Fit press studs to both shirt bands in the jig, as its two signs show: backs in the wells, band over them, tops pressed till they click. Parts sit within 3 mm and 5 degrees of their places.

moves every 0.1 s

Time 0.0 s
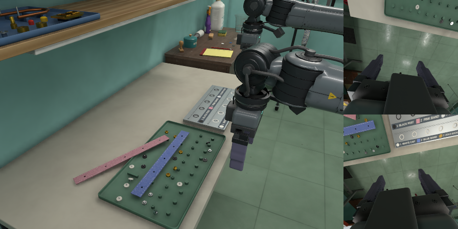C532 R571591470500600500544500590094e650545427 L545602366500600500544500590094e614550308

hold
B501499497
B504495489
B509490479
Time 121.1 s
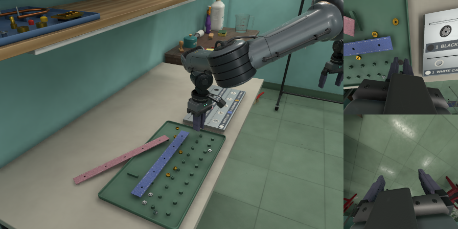C532 R713652565500600500597500524094e730607477 L532652466500600499569501573016e540559399

L535500539501483500500e501515533
L534501537500483500500e503516535
L529503531500486500500e504513531
L521506523500490500500e504509523
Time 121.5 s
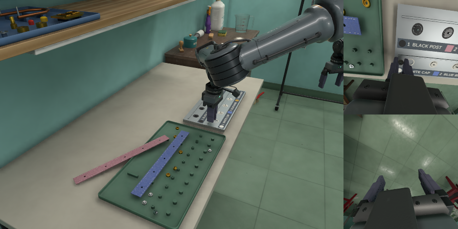C532 R713652565500600500597500524094e730607477 L546652483500600500549500587016e540565413

L513507514500494500500e502505515
L507504507500497500500e501502508
L503502503e500500503
hold
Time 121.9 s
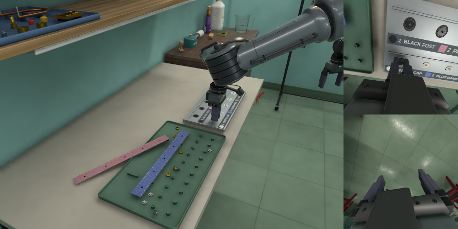C532 R713652565500600500597500524094e730607477 L550655487500600500544501590016e541567418

hold
hold
hold
L501503501
L502505501e499498502
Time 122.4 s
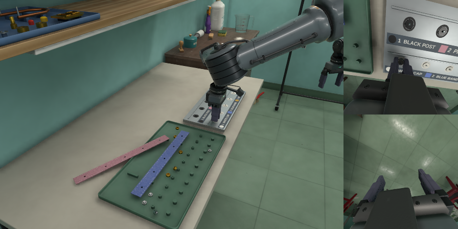C532 R713653565500600500597500524094e730607477 L550656487500600499544501590016e541567418

L502505501e498496502
L500504500500500500510e498496501
L500502500500500500506
hold
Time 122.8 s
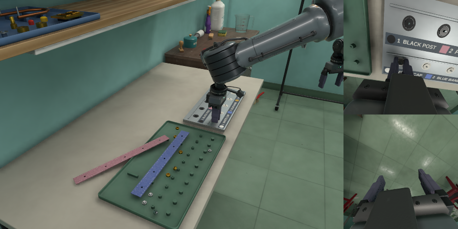C532 R713653565500600500597500524094e730607477 L550657487500600500544500590016e540566419

hold
hold
hold
hold
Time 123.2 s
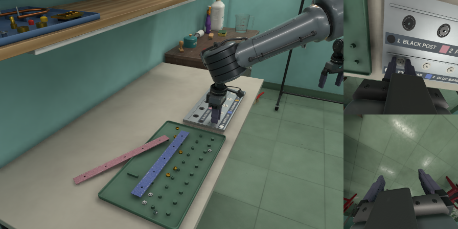C532 R713653565500600500597500524094e730607477 L551657487500600500544500590025e540566419

hold
hold
hold
L499492499
L497485498500501500500
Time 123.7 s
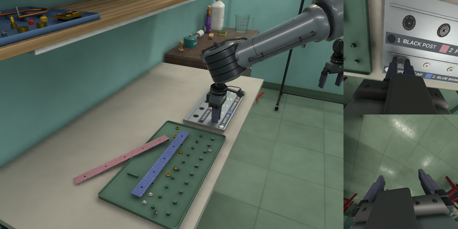C532 R713653565500600500597500524094e730607477 L551655487500600500544501590022e540565419

L489487494501507499500e492482493
L482493489501514499503
L477497486501517499500
L476499485501518498505
